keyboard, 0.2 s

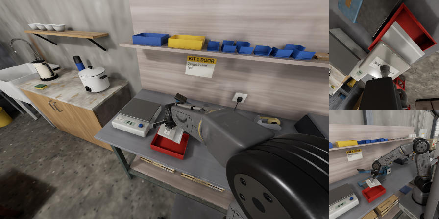R 19 491 404, -11 94 33, 54 34 -77, 0. Base. Camera 644, 0 66 75, 100 0 0

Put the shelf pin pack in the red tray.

> a1 f32 w3 k7 l3
